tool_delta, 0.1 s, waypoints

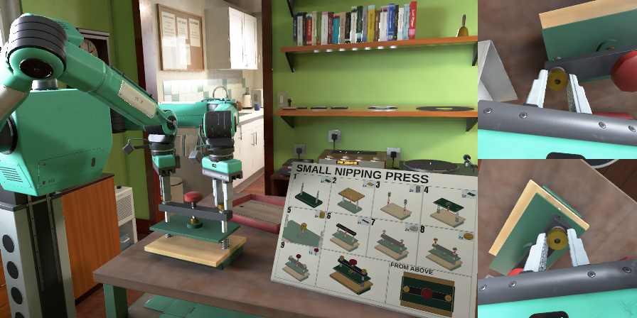R -219 322 1054, 1 100 0, -35 0 94, 29. L -50 322 966, 1 100 1, -66 0 75, 29. Base. Camera 483, -1 21 98, 100 3 0

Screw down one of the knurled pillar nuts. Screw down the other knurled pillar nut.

R499500499500499558495 L500501499500500558494 B500500500
